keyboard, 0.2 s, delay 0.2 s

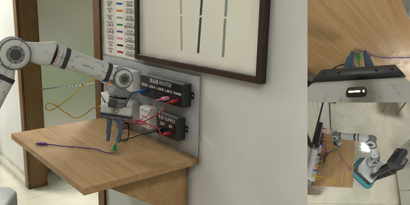R -145 501 1550, -13 99 -5, -99 -13 9, 28. Base. Camera 564, 0 23 97, 100 0 0

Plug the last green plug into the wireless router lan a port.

> d3 f10 w13 i1 q1 j5 x4
